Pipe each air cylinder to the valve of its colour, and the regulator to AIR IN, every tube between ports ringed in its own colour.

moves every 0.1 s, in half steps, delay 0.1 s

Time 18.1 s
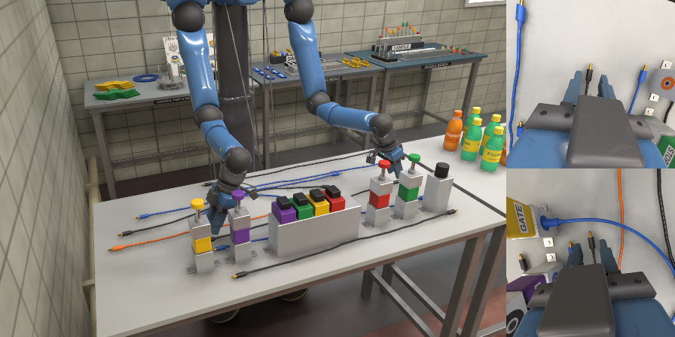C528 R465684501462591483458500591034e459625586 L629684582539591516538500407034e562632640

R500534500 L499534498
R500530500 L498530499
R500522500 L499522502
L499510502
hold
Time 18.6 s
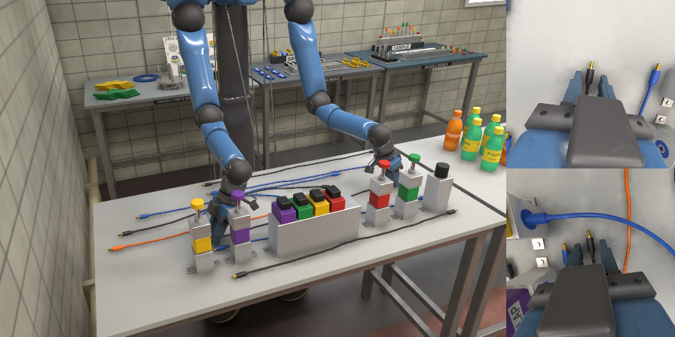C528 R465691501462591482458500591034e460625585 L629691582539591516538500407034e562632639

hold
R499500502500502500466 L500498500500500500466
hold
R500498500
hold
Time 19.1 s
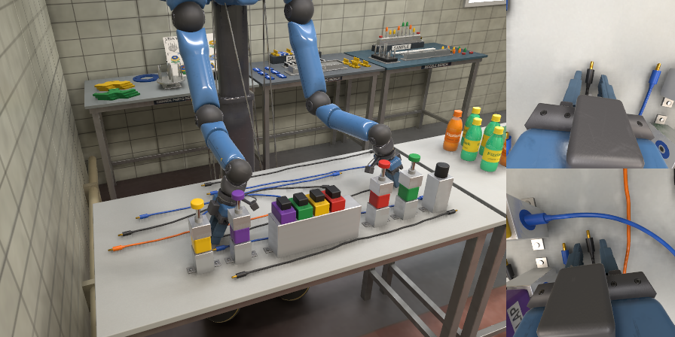C528 R465691501462591483458500591034e460625585 L629691582539591516538500407031e562632639

hold
hold
hold
hold
hold
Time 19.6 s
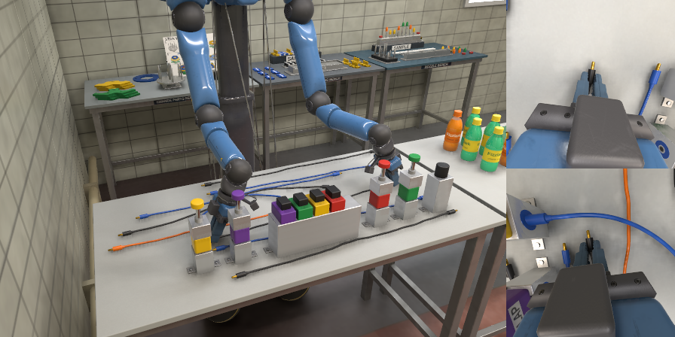C528 R465691501462591483458500591012e460625585 L629691582539591516538500407012e562632639

hold
R502486501500498500500 L498486499
R503472503500494500500 L496472499500502500500
R501462509500482500500 L489460501500510500500
R500456515500470500500 L484454505500516500500
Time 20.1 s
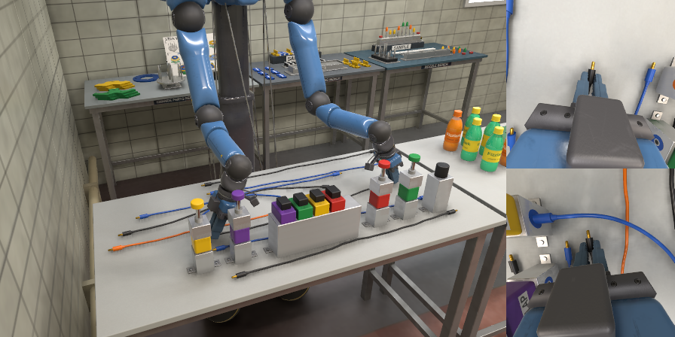C528 R466686502463591480452500588012e459627588 L628686582539591515535500406012e561632641

R496456522500464500500 L478454510500518500500
R489462530500464500500 L473460515500518500500
R484466533500464500500 L468462515500518500500
R484468533499464502500 L465464512500520500500
R484470533499464502500 L462466509500520500500
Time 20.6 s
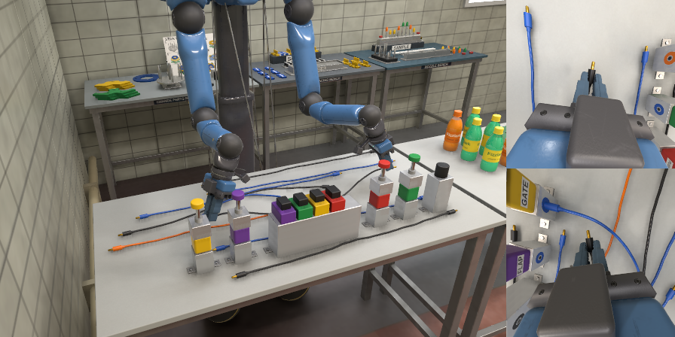C528 R463675510472591468425500566012e453634603 L620674585542591507517500401012e555635649

R484470531500464500500 L456468506500520500500
R481468530500466500500 L444470493500524500500
R480468525500466500500 L433472480500528500500
R481474515500472500500 L423478464502532501500
R485480502502480501500 L419484450502536501500
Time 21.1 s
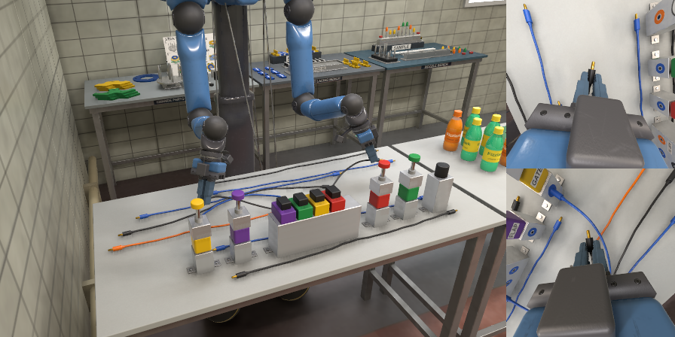C528 R458667517484590461408501539012e447637614 L603666581542591497492500400012e549637654

R488488490502484501500 L418492440500536500500
R493492483500484500500 L419496436499536502500
R492494479500484500500 L422498434499536502500
R494494477500482500500 L424498435499536502500
R496492474500480500500 L422500432499536502500
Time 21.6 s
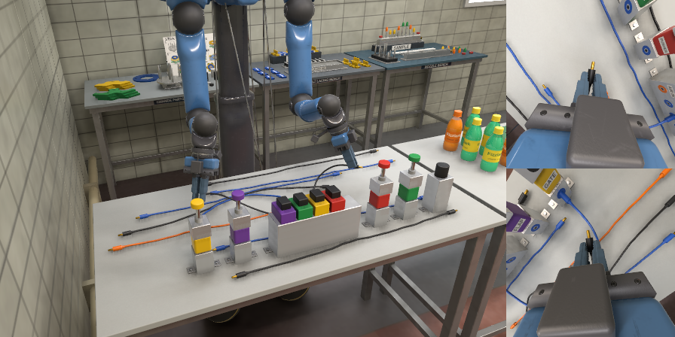C528 R455665513490591459403500523012e447636611 L581665564539591483458500409012e547636650

R496490472500478500500 L422500432499538502500
R497488470500478500500 L422500432498538499500
R499486468500476500500 L422502432498536499500
R499484468500474500500 L422502432499536502500
R499482468500474500500 L423502431499536502500
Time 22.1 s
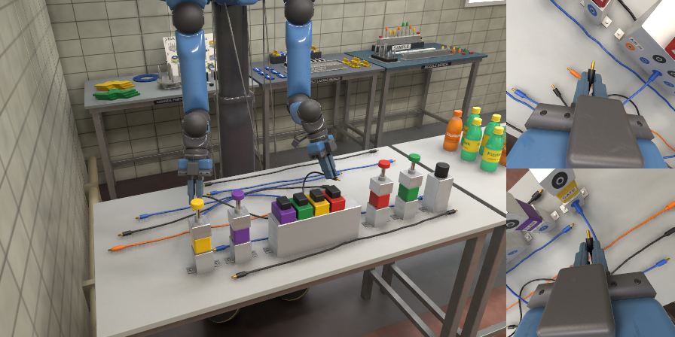C528 R455661504500591458400500500012e446634604 L559666545530591470429500429012e543634640

R499482470500476500500 L422504432500536500500
R499482470500474500500 L424504433500536500500
R499484470498474499500 L429506437499534502500
R500488471500476500500 L438508442499530502500
R505494470500478500500 L459510448499526502500
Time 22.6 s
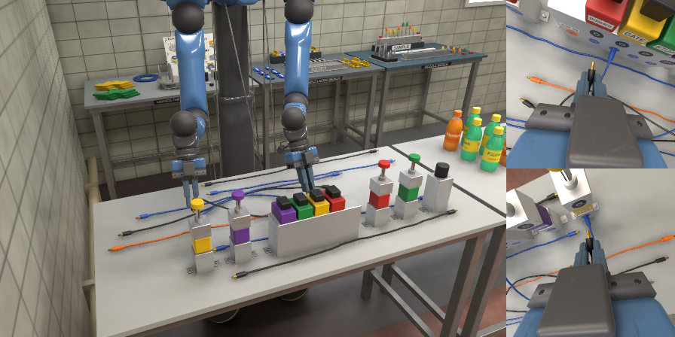C528 R455657495510591459403500476012e445631595 L539667527519591463410501456012e538628627

R509502471500478500500 L480512456498520501500
R509506476500484500500 L495512469498512499500
R507506483 L503510482500504500500
R504504493 L504504493
hold
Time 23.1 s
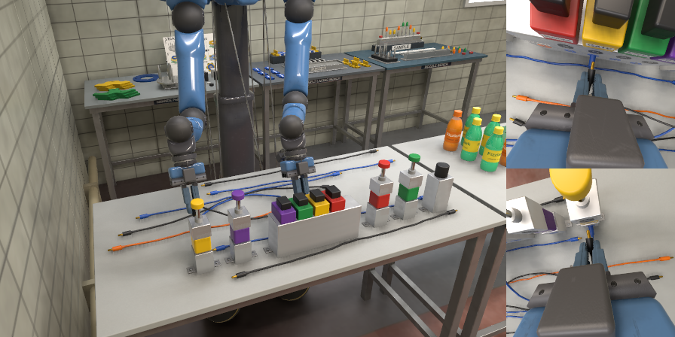C528 R456658490514591461406500466012e445629589 L536670519514591461406500465012e538625622

hold
hold
L500500500
hold
hold
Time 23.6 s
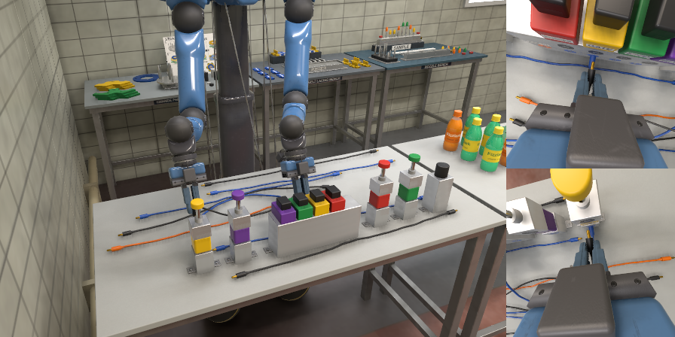C528 R456658490514591460406500466012e445629589 L536670519515591461406500465012e538625622

hold
hold
R500498492 L502498494
R503498484 L502500486
R505500483 L505500483
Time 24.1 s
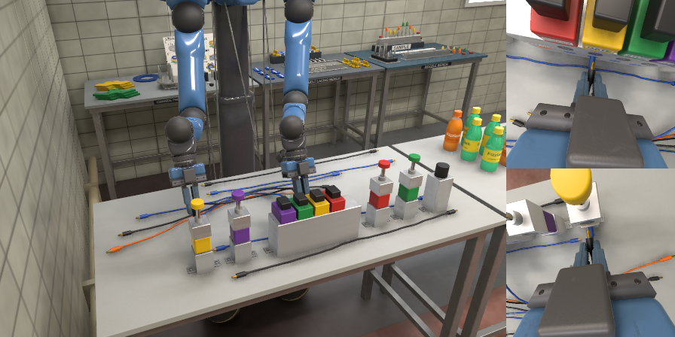C528 R457658488514591460406500466012e445628588 L536670518515591461406500465012e538624620

R505500485 L507500483
R505498485 L507500485
R506498487 L504498487
R504498493 L503496490
hold
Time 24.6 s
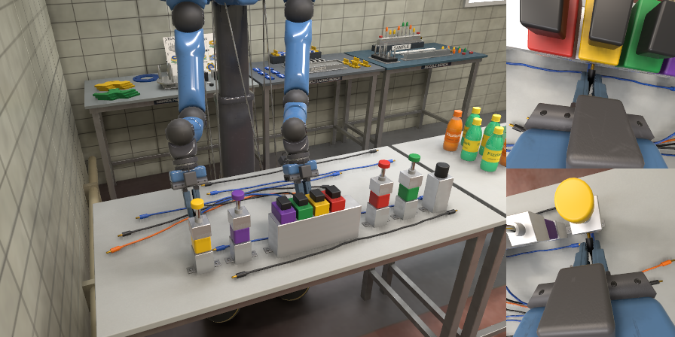C528 R458658485514591461406500466012e445626585 L538671515515591461406500465012e538622617

R502500494498498499500 L502498494
hold
hold
R505498491 L503498489
R507498485 L508498481
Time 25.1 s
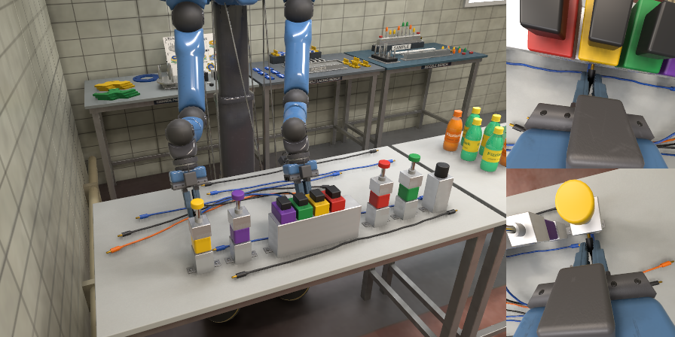C528 R458658484514591461406500465012e445626584 L538671514515591461406500465012e538622616

R508498481 L509498478
R509500478 L509498476
R510500474 L511498470
R511500470 L512498466
hold
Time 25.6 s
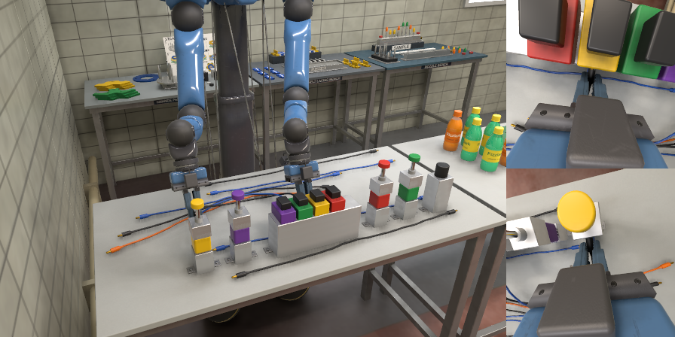C528 R458658483514592462406500465012e446624581 L538670513514592463406500465012e538619613

hold
hold
R511498472 L511498472
R511498470 L511498470
R512500468 L512498468
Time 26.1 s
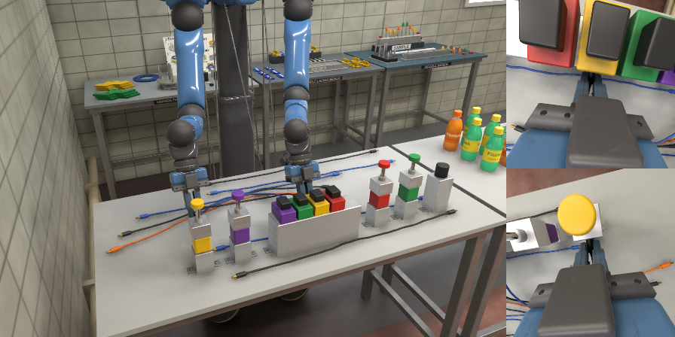C528 R459658482514592463406500465012e446623580 L539670512514592463406500465012e538619612

R512500468 L513498464
R512500468
hold
R511502470
hold
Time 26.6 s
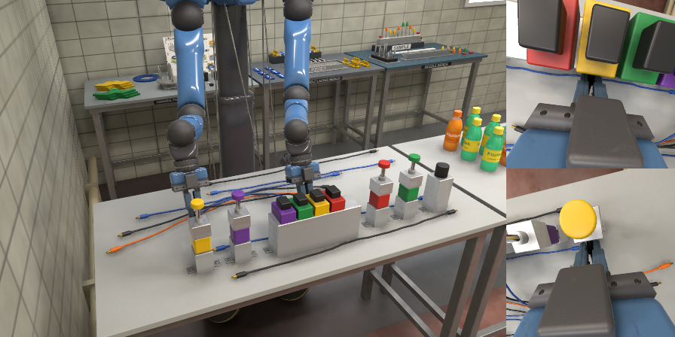C528 R459658482514592463406500465012e446623579 L539671512514592464406500465012e539618611

R510502474 L511498472
R507502483 L508498481
R502502494 L502498494
R500502500 L500498500
R501502504 L499498504
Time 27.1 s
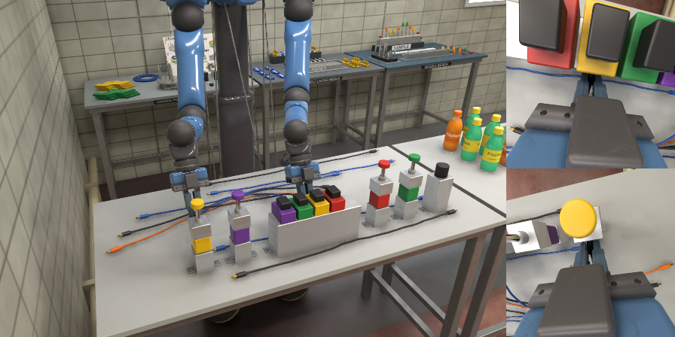C528 R459658482514591461406500465012e446624582 L539671512514591461406500465012e538620614

L501498504
R501502502
hold
hold
L499498502500500500500 B500500500
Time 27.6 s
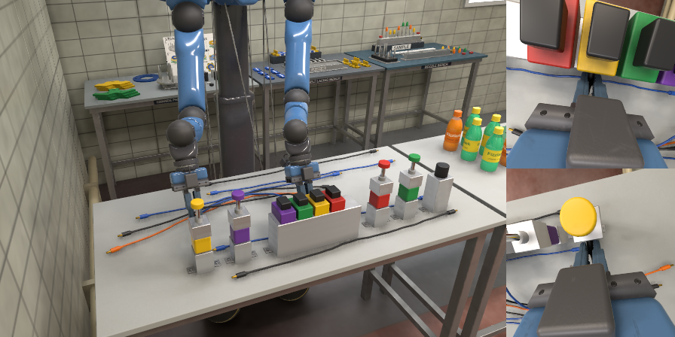C528 R459658482515590460406500465012e446625583 L539671512515591460406500465012e538621615

hold
hold
hold
R501502504502500501522 L501498502500500500522
hold
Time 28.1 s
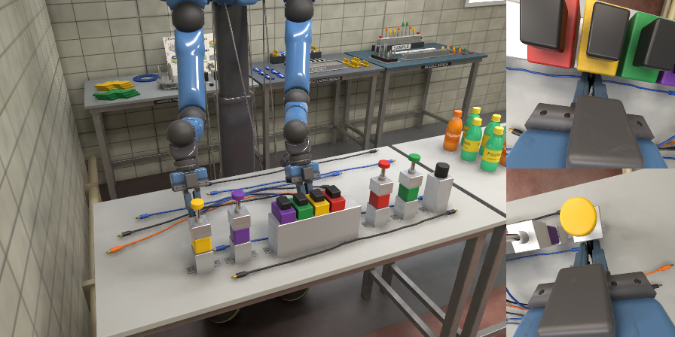C528 R459658482514590460406500465012e446625583 L539671512515591460406500465012e538621615

hold
hold
hold
hold
hold
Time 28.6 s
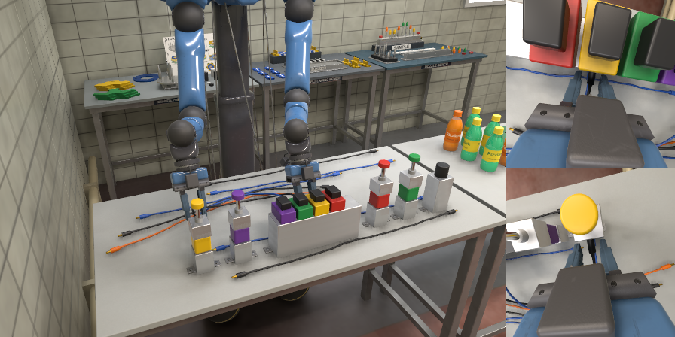C528 R459658482514591461406500465034e446625583 L539670512515591460406500465034e538621615

R496490507 L496490507
R491476516501504498494 L490476518500498500497
R492470520504514495500 L491470524501494502500
R494472521509526492489 L499472525501490504500
R500480521509530492500 L521478527500482506495
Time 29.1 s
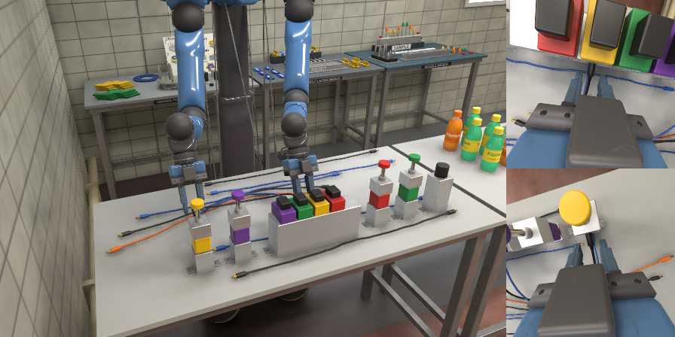C528 R457653486513591462403504475025e445626584 L538665517515591461408498461031e538623618

R507488517507528492494 L544488534501474511490
R515498513507526492500 L562498538502470513500
R519506512507526492496 L573504535502468513494
R522512511505526491500 L575508535500468513500
R520516508505526491495 L573508535498468512495
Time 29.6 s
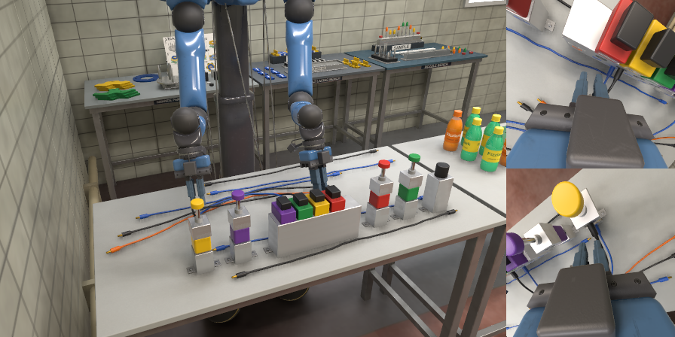C528 R461653490511593464401513502015e447627585 L554664526514593466423489437015e545627624

R520518508505526489500 L574508533497468511500
R520518510503528489500 L576508533496468513497
R520518510503528489500 L577508534497466511500
R520518508503528489491 L576508533495466511495
R520518508502528488500 L576508532493468510500
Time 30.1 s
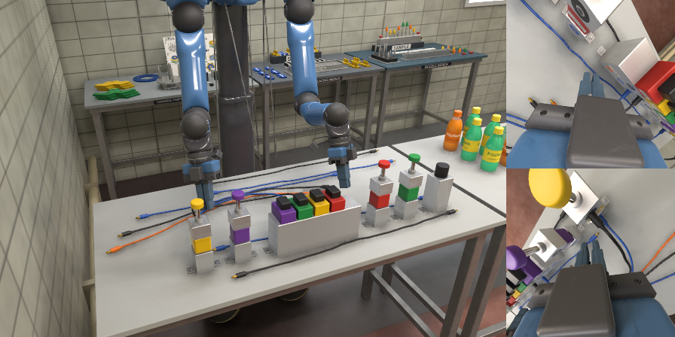C528 R467658492512593465407523529000e449628588 L575667535514593467449478417000e551630631

R520518508502528488500 L578508532493468510500
R520518508500528487500 L578506532493468510500
R520518508499528489500 L577506530491468508500
R520518508499528489500 L579508530489468507500
R520520508498528487500 L579508528489468507500
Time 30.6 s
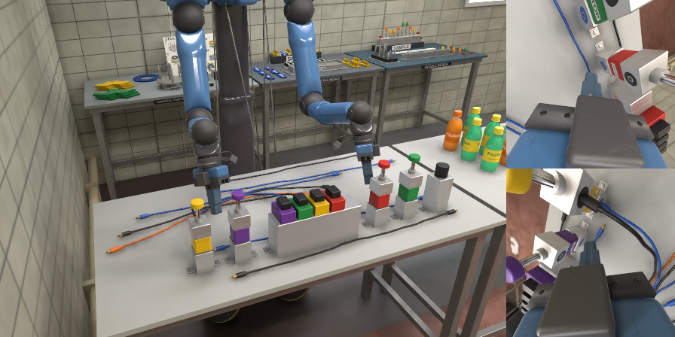C528 R473663494512592462421532553000e450630593 L597669544516592463479467408000e557632637

R521518506498528487500 L580506526489468507500
R521518506497528489500 L582506525488468505500
R521518506495528490500 L583506523486468504500
R522518504495528490500 L583506521486468504500
R522518504495528488500 L584506519487468502500
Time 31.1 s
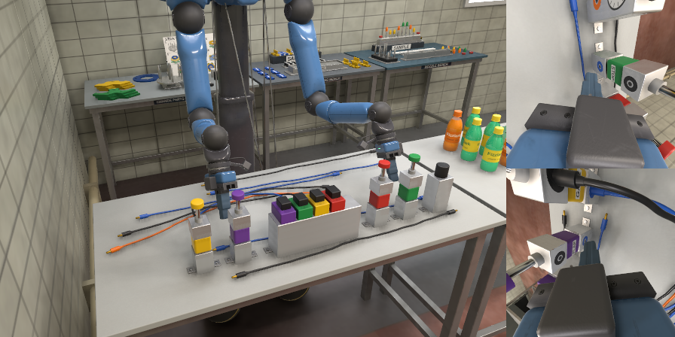C528 R479669496510589455443542570000e452632598 L620671550522588458509456411000e563632640

R520520502493528488500 L581510516487468502500
R515524498491530489500 L564518511487474500500
R511530499491530489500 L543524505490480499500
R504530499494524492500 L523526501494488500500
R500526500497514495500 L508524500498494499500
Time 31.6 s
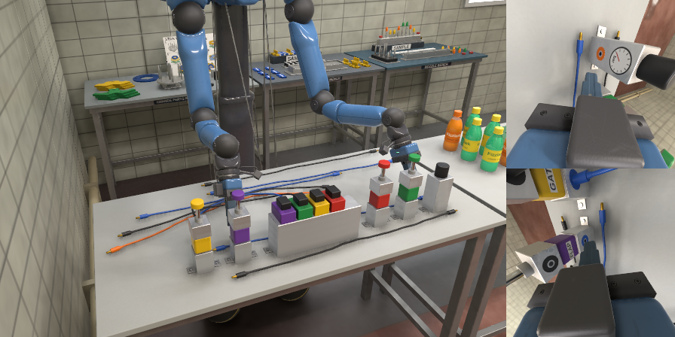C528 R483676496506585447468552579000e453633602 L636676552530584455529447420000e567631640

R500516500499506498500 L499516502
R500506500498502499500
hold
L500498500
L500500500
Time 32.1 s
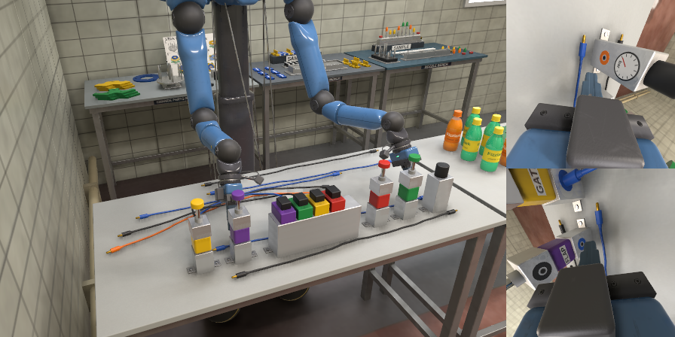C528 R483678496505584446471553579000e453634603 L636679553531584456529447420000e567631640

R499510496 L502510494
R501524490 L503522489
R502536486 L505532485
R503542482 L505542483
R505538485 L505538485
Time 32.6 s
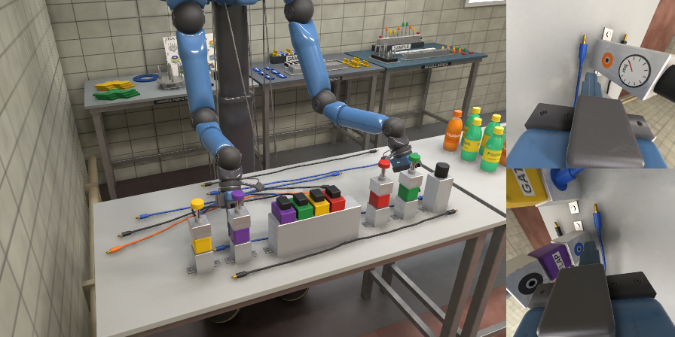C528 R483686492505584446470553579000e453632600 L637686549531584456529447420000e568629637

R505530491 L503530490
R499520504508500502500 L498520506506500502500
R492510520517500507500 L494508521515500507500
R489504530522500509500 L489502528522500509500
R487502536526500510500 L488502534526500510500
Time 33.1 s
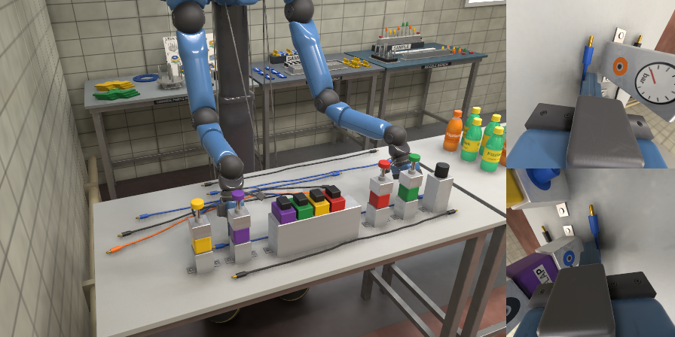C528 R482691495502589455468543585000e455631596 L636691552528589465531457415000e570628635

R487500536526500510500 L485502535526500510500
R488500534526500510510 L487500536526500510510
R489484522524500509507 L493484523525500508507
R491464503520502510526 L504464507524498505526
R476448497515502519500 L521448515524496497500
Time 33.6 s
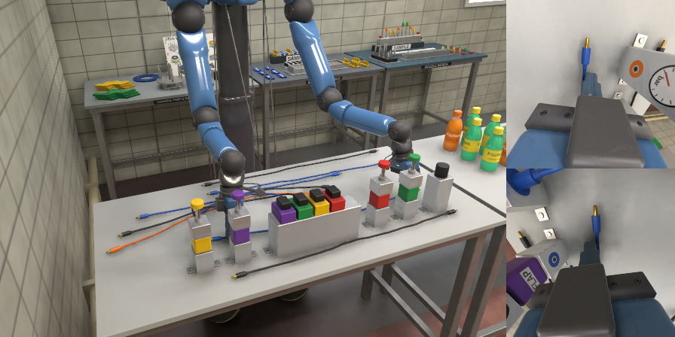C528 R479687502493597477466520592005e457628591 L634687559521597487534480408002e573624630

R458440500510502528529 L532442531525498487532
R457454504507502531500 L529456534527498481500
R469476505505502533500 L522476525527498479500
R482492503504502528500 L514494515522498482500
R492502500504500522500 L506504506517500486500
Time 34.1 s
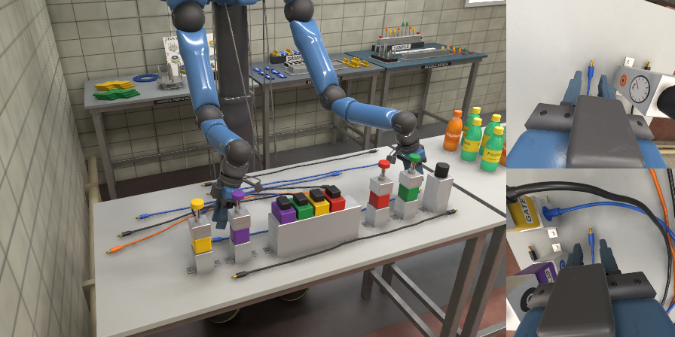C528 R470678502466593484465503593034e460625586 L641678566536593510535497406034e574622625

R496506499502500513500 L501506502511500493500
hold
L500498500501500498500
hold
hold
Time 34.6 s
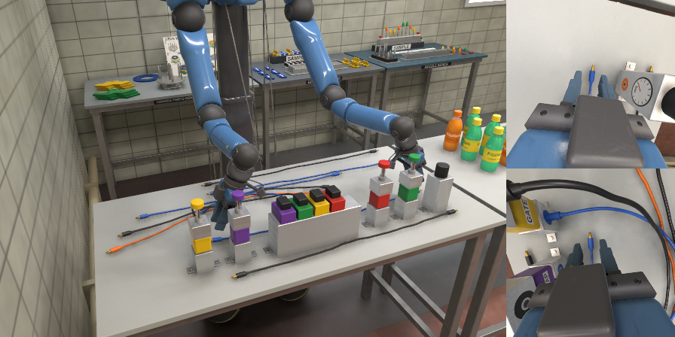C528 R470678502460591485465500594034e462624585 L641679566540591515534500406034e573621624

hold
R501522498500508500500 L500520494500494500500
R504542495500514500500 L502540488500490500500
R504542495500512500500 L502542488500492500500
R501536496500508500500 L500538492
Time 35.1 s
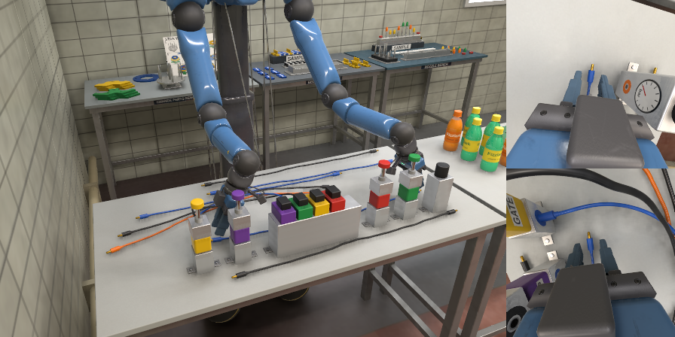C528 R470685501459590488472500596034e463622582 L641685564539590517539500408034e575618620

R500532500 L499532498
R500526500 L498526499
R499516502 L498516501
L499504502
hold
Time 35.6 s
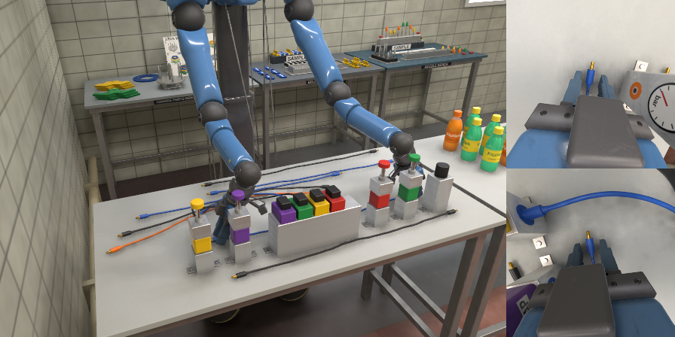C528 R470691501459590488473500596034e464620580 L641691564539591517540500408034e576616618

R500498500500500500466 L500498500499500502466
hold
hold
hold
hold
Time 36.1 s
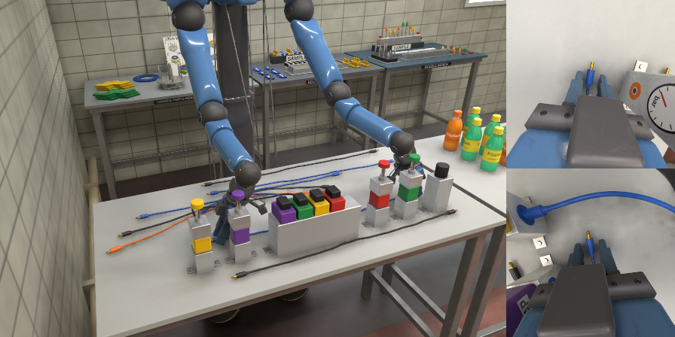C528 R470691501459590488473500596017e464620580 L641691563538591517540500408015e576616618

hold
hold
hold
hold
hold
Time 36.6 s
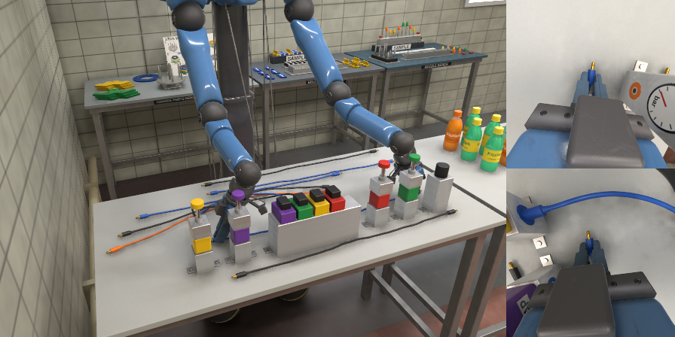C528 R470691501459590488473500596012e464620580 L641691563538591517540500408013e576616618

R499498502 L498486508
R499492502500498500500 L496472513500502500500
R498478506500492500500 L494458521
R498464512500486500500 L491446531501502498500
R498450520500482500500 L484440545
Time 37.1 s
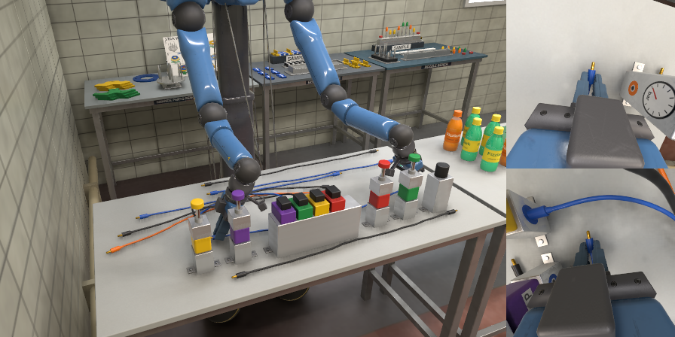C528 R470687502460591486467500595012e462623584 L640682568539591516538500408013e573622625

R498442527500478500500 L478440558
R498458520500484500500 L473442573500494500500
R498480512500492500500 L469444582502490501500
R501486511502494501500 L465450588502492501500
R502482515502490501500 L464458591502492501500
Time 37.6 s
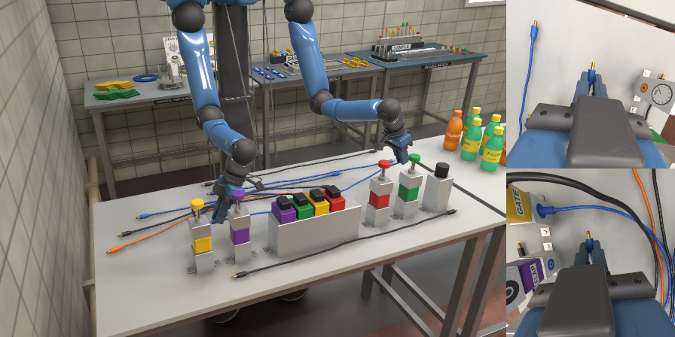C528 R470677507462591481455500590012e460628591 L632667588538591517542499409013e564632641

R500484521500488500500 L463468595
R499486523499488502500 L460474597
R502490521499488502500 L457484600
R503496518500488500500 L456494597
R509500519500482500500 L460500584502506499500
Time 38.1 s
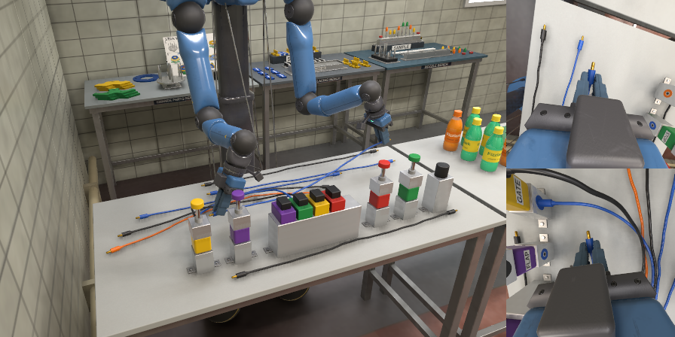C528 R470674513464591477445500584012e458631598 L621661614538591518544499410013e550638660

R516498522500474500500 L466502565502514499500
R526498518500470500500 L484506518500522500500
R533498510500470500500 L502510471500530500500
R529498502500474500500 L516510442500534500500
R521500498500482500500 L522510429500536500500
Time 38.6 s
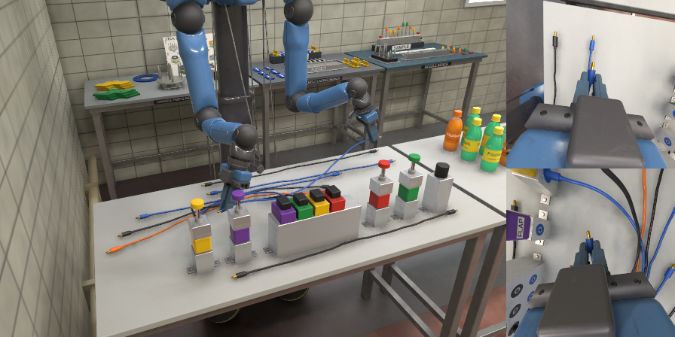C528 R477673517472590468425500566012e456634605 L618662616541591509522500402013e545638667

R517500499500486500500 L520512427500538500500
R519500500500484500500 L518510428500538500500
R527498502501476498500 L515508429498538501500
R537498503501470498500 L515508431498538501500
R543498503500468500500 L512510435500538500500
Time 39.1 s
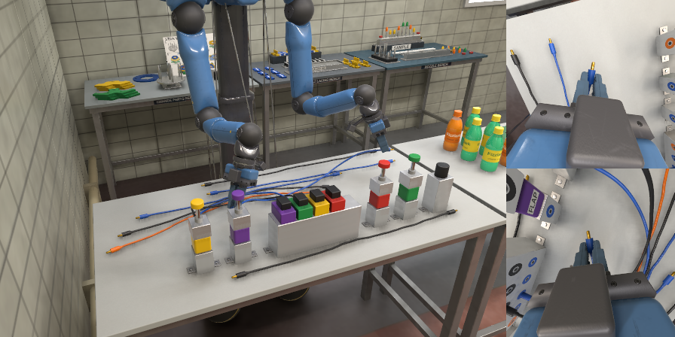C528 R484674516479591463413500550012e457634606 L623666595541591494485500401013e551637658

R548500502500466500500 L507512435500538500500
R549504503500464500500 L504514439498536499500
R551506503501464498500 L499514443498536499500
R553506506502464499500 L494512446499538502500
R553506506502464501500 L490514449499538502500
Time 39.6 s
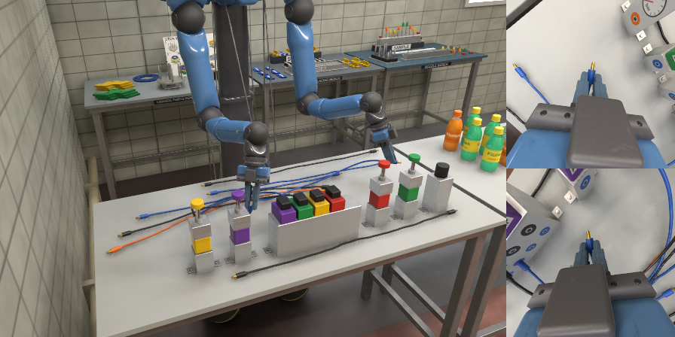C528 R498675517492591459402500518012e458634607 L623669578536591480451500413013e555636652

R551506505500466500500 L487516452500536500500
R546508506501470498500 L482518455500536500500
R540508506502474499500 L480518456499538502500
R538506505502476499500 L482516457499538502500
R538506505500476500500 L482516457502536501500
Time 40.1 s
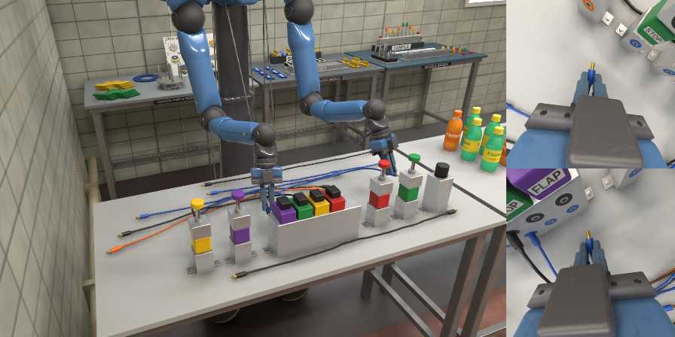C528 R511677519504591460401500490012e461633606 L619674566526591468423500436013e558635648

R538506505500476500500 L482518457502536501500
R541508504502474501500 L482518455500538500500
R541510502502474501500 L484518455500536500500
R536512492500480500500 L492516458500524500500
R527512481501488498500 L501516463499514502500
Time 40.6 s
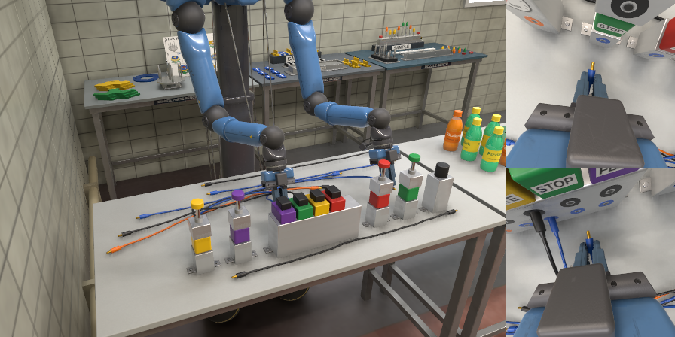C528 R522680518513592462406500467012e464631603 L614680553515592463407500463013e561633641

R515512479 L504514472
R510508482 L505508483
L502504492
R501498498
hold
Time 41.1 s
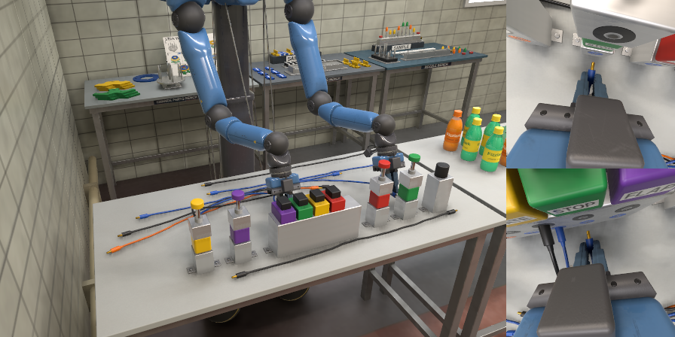C528 R524682515514592463406500465012e467630600 L615682549513592462406500465013e564631638

hold
R500500492 L502498494
R505500485 L506498487
R505500483 L507500483
R505500485 L507500485
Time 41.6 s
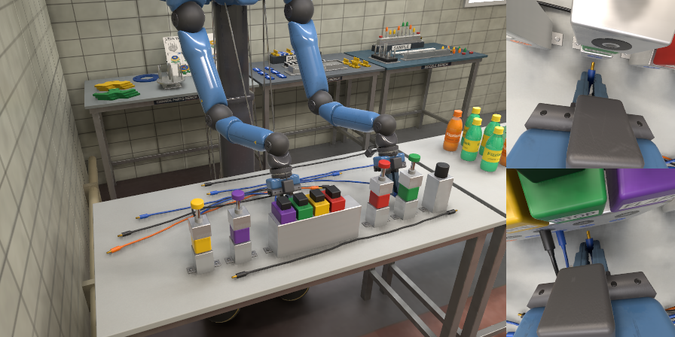C528 R525682512514592463406500465012e468628597 L616682546513592462406500465013e565630636

R505498485 L505498485
R504498487 L504498487
R503498490 L504498493
hold
hold
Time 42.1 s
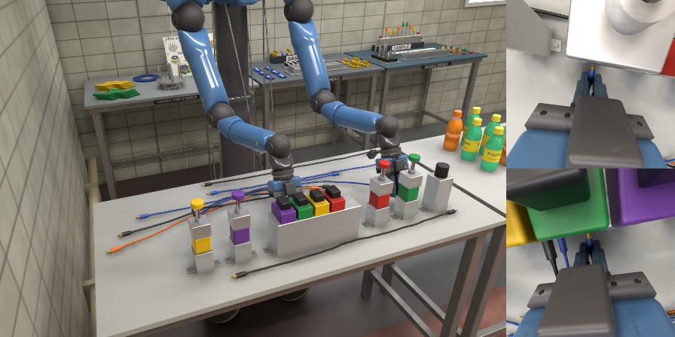C528 R526682510514592464406500465012e469627595 L617682544513592463406499465013e566628633

R506498487 L505500489
R508498481 L507500483
R509500478 L508500481
R510500474 L511498476
R511498470496500499500 L513500471
